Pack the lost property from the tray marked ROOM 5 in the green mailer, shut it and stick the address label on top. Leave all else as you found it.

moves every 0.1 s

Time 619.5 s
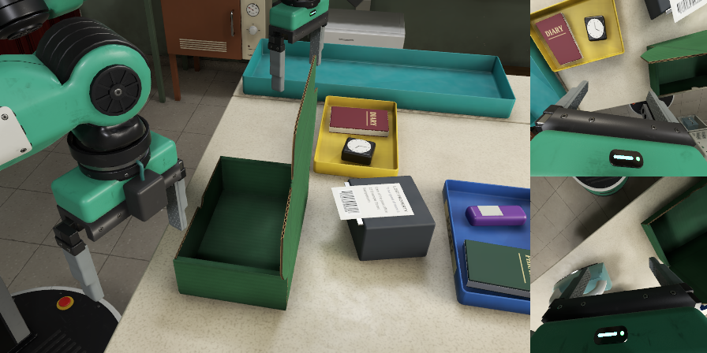C539 R465598339501600501558499582110e389554285 L512599447499600500442499419110e461557523

R498499500 L498499500
R498499499 L499499499
R498499498 L499499497 B500500502
R497499496500501500500 L500498494500501500500 B500500504
R496499494 L501498492 B499499506
R495499493500502500500 L501499490500502500500 B499499508
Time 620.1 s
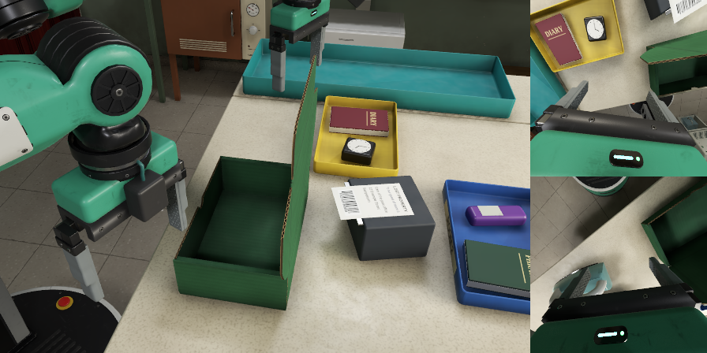C539 R465598338500600501558499582110e390554285 L512599447499600500442499419110e461556522

R494499491500502500500 L501499488500502499500 B499499510
R493499490500503500500 L502499486500503499500 B499499512
R493500488500503500500 L504499484500503500500 B499498514
R492499487500503499500 L504498482500503500500 B499498516
R492499485500503499500 L504498479500503500500 B498498517
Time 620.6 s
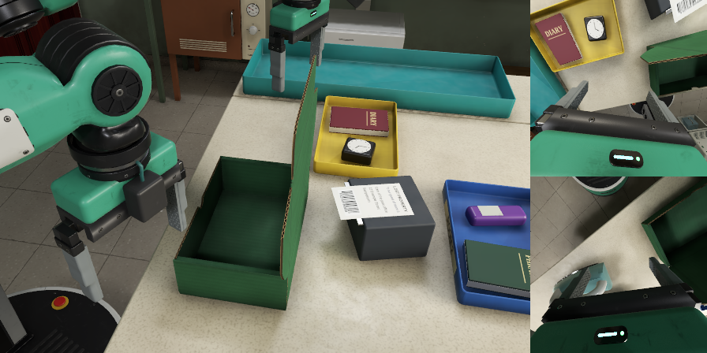C539 R465598338501600501558499582110e391555282 L512599447499600500442500419110e460553522

R491499485500503500500 L504499478500504500500 B498498518
R491499484500504500500 L504499477500504500500 B498498520
R490499483500504500500 L505499475500504500500 B498498521
R490499482500504500500 L506499474500504500500e514490479 B498498522
R489499481500505500500 L506499473499505499500e515490477 B498498523
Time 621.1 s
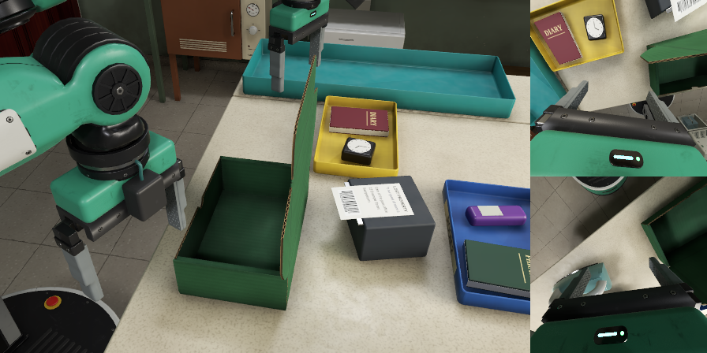C539 R465598339501600501557499582110e393555280 L512599447499600500442499419110e458549521

R489499480500505500500 L506498472499505499500 B498498524
R489499480500505500500 L505499472500505500500 B498497524
R489499479500505500500 L506499471500504500500 B498497524
R489499479500505500500 L507499470500505500500 B498497525
R489499479500505500500 L507499470500505499500 B498498525
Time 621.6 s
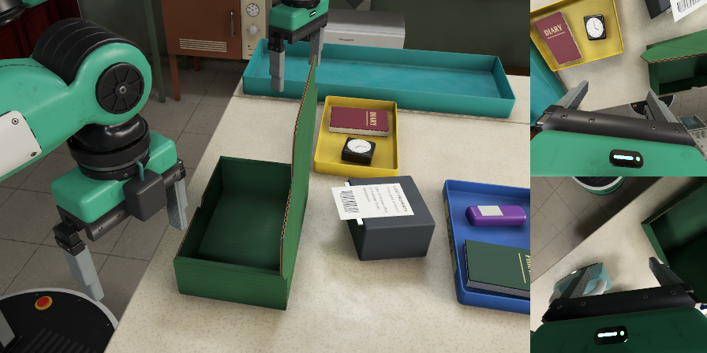C539 R465598339501600501558499582110e396556277 L512599447499600500442499418110e455546519

R489499480500504500500 L506499472500505499500 B498498525
R489499480500504500500 L506499472500505500500e514495475 B498497524
R489499481500505500500 L506499472500504500500e514494474 B498497524
R489499480500505500500 L505498471500504500500e514495474 B498498523
R490499481500504500500 L505499473500504500500 B498498522
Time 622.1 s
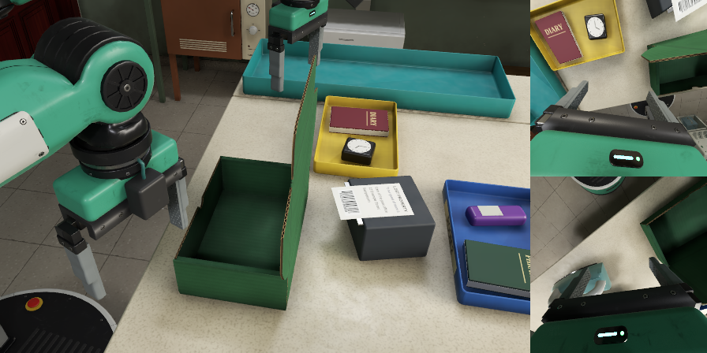C539 R465598339501600501558499582110e399556275 L512599448499600500442500418110e451543517

R491499483500504500500 L506500476499504499500 B498497521
R491499484500504500500 L505499477499504499500 B498498520
R491499484500504500500 L505498478500504500500 B498498519
R492499486500503500500 L504499479500504500500 B498498517
R493499487500503500500 L504500482500503500500 B499498516
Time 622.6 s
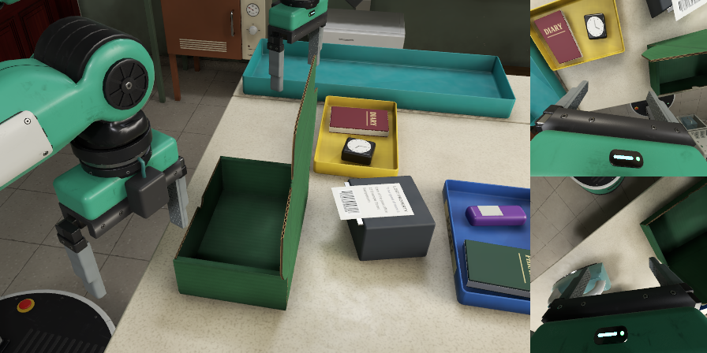C539 R465598340501600501557499582110e402557273 L512599448499600500442499418110e448543515

R493499488500503500500 L503499484500503500500 B499499514
R494499489 L503499486 B499499513
R495499491500502500500 L502499488500502499500e506497487 B499499511
R495499493500502500500 L501499490 B499499509
R496500495 L501499492500501500500 B499499506
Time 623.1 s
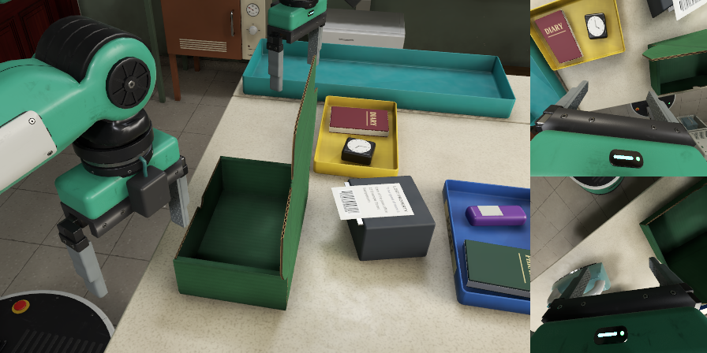C539 R465598340501600501557499582110e403557272 L512599448500600500442500418110e446542514

R497500497 L501499495500501500500 B500499504
R499499498500501500500 L500499497 B500500503
hold
hold
hold
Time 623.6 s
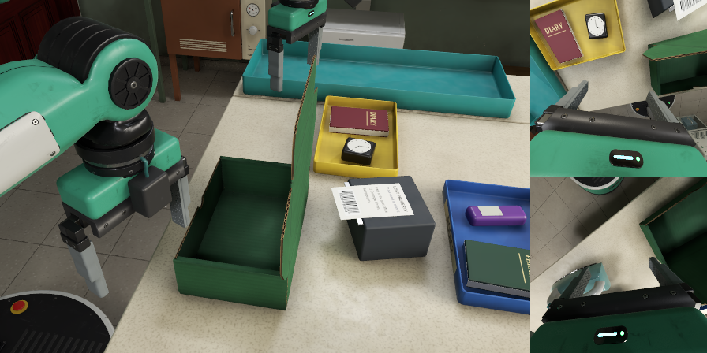C539 R465598340501600501557499582110e404557272 L512599449500600500443500418110e445542513

hold
hold
R499501500 L499501500
R499507500e502509501 L499507500e502509497
R499515500e501517501 L499515500e502517497
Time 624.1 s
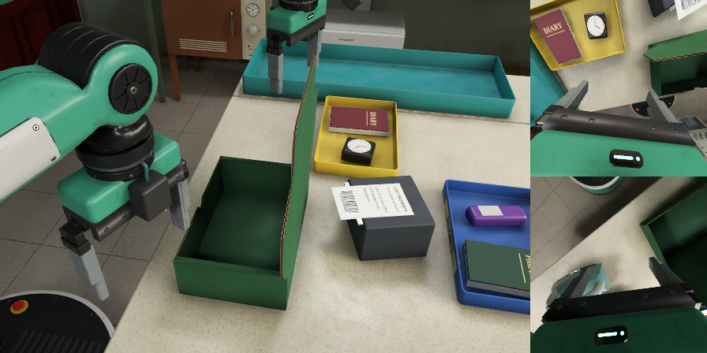C539 R465600340501600501557499582110e404558272 L512601449500600500443500418110e445543513

R499523500e501523501 L499523500e502523497
R499525500e501524501 L499524500e502525498
R499523500e501523501 L498522500e502524498
R499520500e501522501 L498520500e502522498
R498517500e501519501 L499517500e502519497
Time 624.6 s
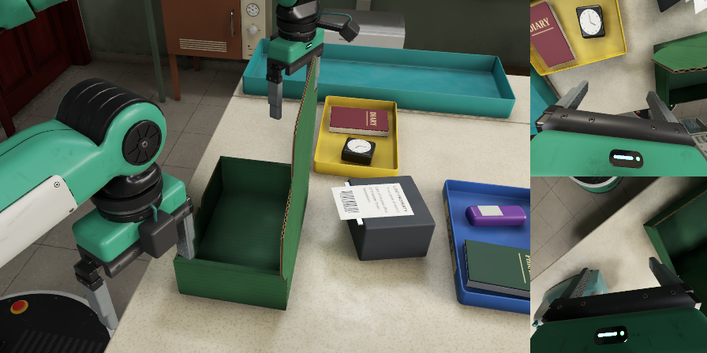C539 R465612340501600501557499582110e404570271 L511614449500600500443500418110e445555513

R498511500e502516502 L499511500e501516497
Le501509496
hold
hold
hold
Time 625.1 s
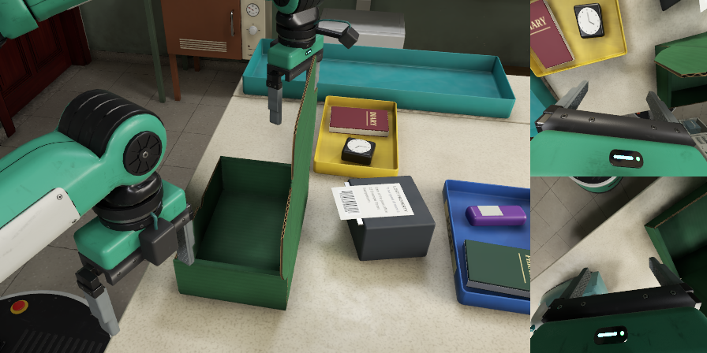C539 R465614340501600501557499582110e404574272 L511616449500600500443500418110e445559513

hold
L515502515499493496497
L532504530497487493500
L539505538496484492500
L539505537497484491500e499508505
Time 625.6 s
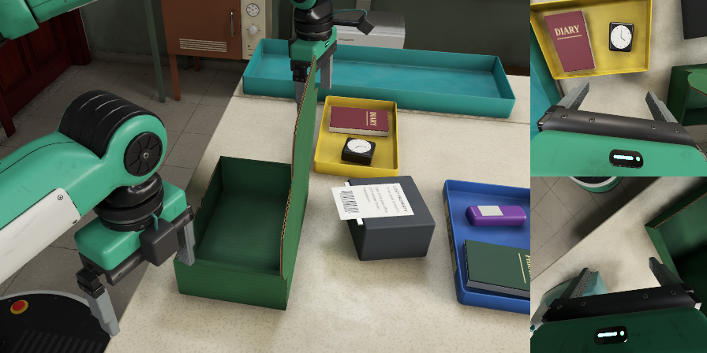C539 R465614340501600501557499582110e404574272 L522617459507600497456501410107e444562516

L539505536497484491500e500506502
L538504536497484491500
L538504537497484491500
L536504535497485491500
L523502522498490494500
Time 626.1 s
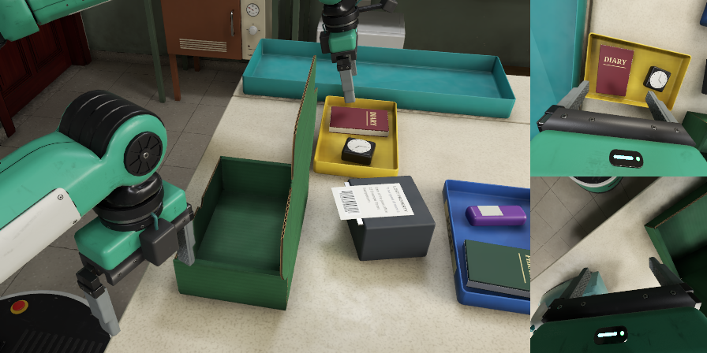C539 R465614340501600501557499582110e404574272 L542620478523597496483500401107e445566517

hold
hold
hold
hold
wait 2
L498498499
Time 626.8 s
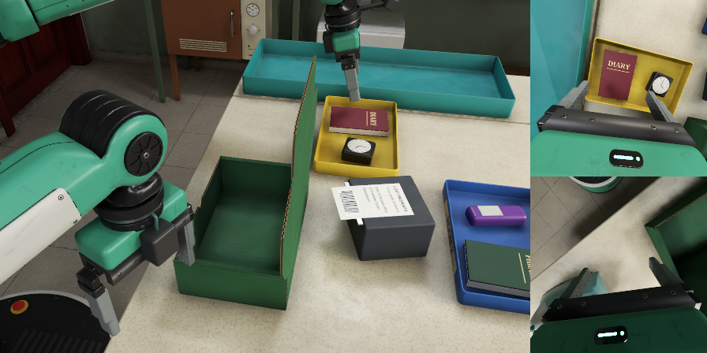C539 R465614340501600501557499582110e404574272 L545621480526597497487500401107e445566517

hold
L498498500
hold
hold
L503520500500501500500e507509492
L508540500500502500500e509519489
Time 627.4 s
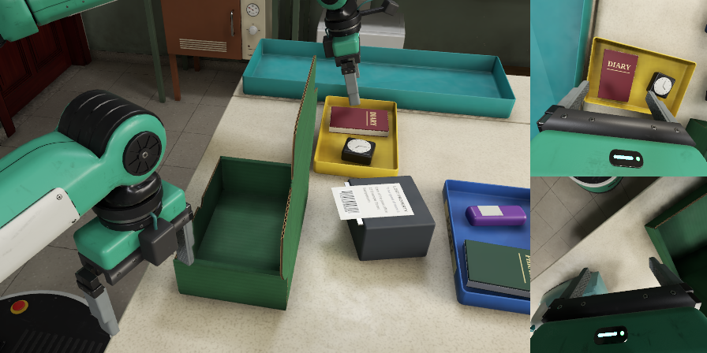C539 R465614340501600501557499582110e404574272 L546626480525597496486500401107e445567517

R500500500 L510547499500502500500e511523486
L509540498
L506529498
L503519499
L501508499
